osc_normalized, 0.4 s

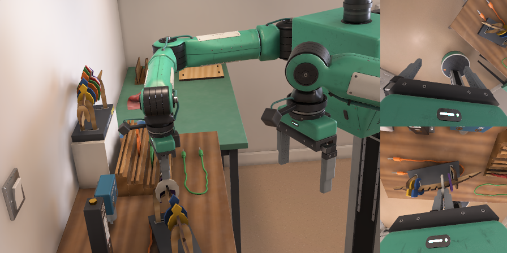R 641 -62 204, 0 -1 -100, -23 -97 1, 5. L 528 349 374, 0 -1 -100, -1 -100 1, 110. Camera 1054 951 852, -40 -81 -43, -88 47 -7

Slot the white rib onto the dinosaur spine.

[-0.004, 0.001, -0.122, 0.000, 0.000, 0.000, 1.00, 0.000, 0.000, 0.000, 0.000, 0.000, 0.000, -1.00]
